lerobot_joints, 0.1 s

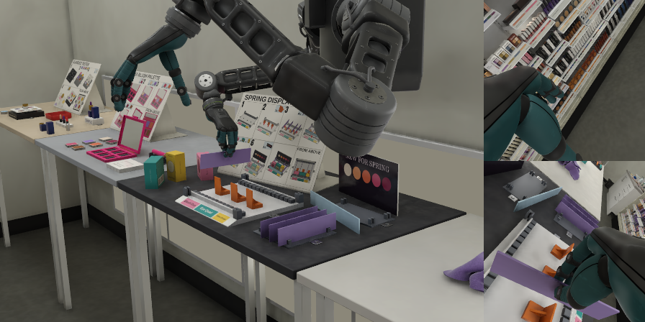R joints -27 58 18 101 94 -98 -118, 289 -461 143, 6 3 -100, -45 89 0, 0, tips 15 39 124, 24 51 125, 6 54 124, -10 43 56. L joints 33 61 -11 132 58 -98 42, 460 301 433, 0 0 -100, -100 0 0, 96, tips 15 12 123, 21 -106 124, 4 -106 125, -12 -107 122. Torso joints 531. Base. Camera 398 1477 617, -8 -97 -25, -100 9 -4
{"right_j1.pos": -26.9, "right_j2.pos": 57.7, "right_j3.pos": 17.5, "right_j4.pos": 100.8, "right_j5.pos": 94.0, "right_j6.pos": -97.9, "right_j7.pos": -117.7, "right_grip.pos": 0, "right_thumb_x.pos": 14.9, "right_thumb_y.pos": 39.0, "right_thumb_z.pos": 123.6, "right_index_x.pos": 23.7, "right_index_y.pos": 51.5, "right_index_z.pos": 125.4, "right_middle_x.pos": 6.4, "right_middle_y.pos": 53.6, "right_middle_z.pos": 124.4, "right_ring_x.pos": -9.9, "right_ring_y.pos": 42.7, "right_ring_z.pos": 55.8, "left_j1.pos": 32.6, "left_j2.pos": 61.3, "left_j3.pos": -11.5, "left_j4.pos": 132.1, "left_j5.pos": 58.2, "left_j6.pos": -97.8, "left_j7.pos": 41.7, "left_grip.pos": 100, "left_thumb_x.pos": 15.1, "left_thumb_y.pos": 12.0, "left_thumb_z.pos": 123.1, "left_index_x.pos": 21.1, "left_index_y.pos": -105.7, "left_index_z.pos": 124.2, "left_middle_x.pos": 4.0, "left_middle_y.pos": -106.2, "left_middle_z.pos": 125.3, "left_ring_x.pos": -12.5, "left_ring_y.pos": -106.9, "left_ring_z.pos": 121.5, "t1.pos": 530.5, "forward.pos": 0.0, "left.pos": 0.0, "turn_left.pos": 0.0}

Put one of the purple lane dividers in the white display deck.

{"right_j1.pos": -19.0, "right_j2.pos": 59.1, "right_j3.pos": 10.3, "right_j4.pos": 90.0, "right_j5.pos": 93.2, "right_j6.pos": -98.2, "right_j7.pos": -126.0, "right_grip.pos": 0, "right_thumb_x.pos": 16.9, "right_thumb_y.pos": 51.4, "right_thumb_z.pos": 119.0, "right_index_x.pos": 21.7, "right_index_y.pos": 43.8, "right_index_z.pos": 122.5, "right_middle_x.pos": 5.4, "right_middle_y.pos": 48.7, "right_middle_z.pos": 122.2, "right_ring_x.pos": -9.9, "right_ring_y.pos": 42.8, "right_ring_z.pos": 55.7, "left_j1.pos": 32.6, "left_j2.pos": 61.3, "left_j3.pos": -11.4, "left_j4.pos": 132.1, "left_j5.pos": 58.2, "left_j6.pos": -97.8, "left_j7.pos": 41.7, "left_grip.pos": 100, "left_thumb_x.pos": 15.1, "left_thumb_y.pos": 12.0, "left_thumb_z.pos": 123.1, "left_index_x.pos": 21.1, "left_index_y.pos": -105.7, "left_index_z.pos": 124.2, "left_middle_x.pos": 4.0, "left_middle_y.pos": -106.2, "left_middle_z.pos": 125.3, "left_ring_x.pos": -12.5, "left_ring_y.pos": -106.9, "left_ring_z.pos": 121.5, "t1.pos": 530.5, "forward.pos": 0.0, "left.pos": 0.0, "turn_left.pos": 0.0}
